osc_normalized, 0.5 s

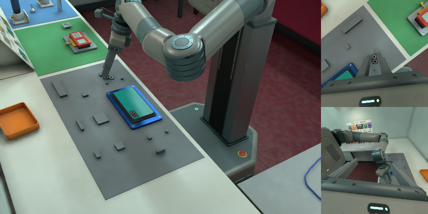R 468 -101 341, -21 91 -37, 96 11 -27, 128. L 534 3 38, 29 -17 -94, -50 -87 0, 31. Base. Camera 934 1023 754, -41 -65 -63, -86 51 4

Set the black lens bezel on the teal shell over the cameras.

[-0.001, 0.002, 0.001, 0.000, 0.000, 0.000, -1.00, -0.001, 0.007, -0.005, 0.000, 0.000, 0.000, 0.51, 0.000, 0.000, 0.000]
